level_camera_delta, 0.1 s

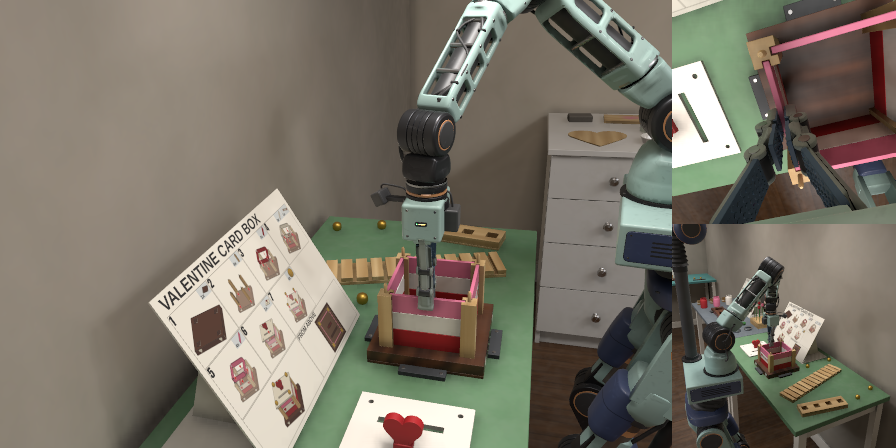R 120 515 855, 0 100 -1, 31 1 95, 5. Base. Camera 1464, -2 40 92, 100 6 0

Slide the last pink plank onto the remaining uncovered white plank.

R501501500500500500495 B500500500
